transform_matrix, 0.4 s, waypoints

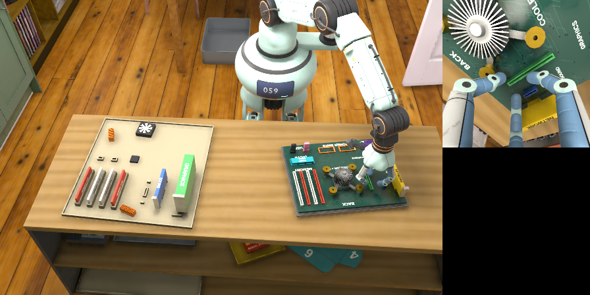R 568 299 58, -1 1 -100, -54 84 1, 38, tips 0 -26 146, 24 13 147, -23 13 146. Base. Camera 1472 -49 1176, -67 -9 -74, -9 100 -4
matrix: -0.842 -0.540 -0.006 0.568 -0.540 0.842 0.005 0.299 0.002 0.008 -1.000 0.058; gripper: 0.038; thumb: 0.000 -0.026 0.146; index: 0.024 0.013 0.147; middle: -0.023 0.013 0.146
base: 0.000 0.000 0.000

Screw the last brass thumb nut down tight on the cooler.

matrix: -0.841 -0.541 -0.006 0.602 -0.541 0.841 0.005 0.293 0.002 0.007 -1.000 0.062; thumb: 0.000 -0.027 0.146; index: 0.023 0.013 0.147
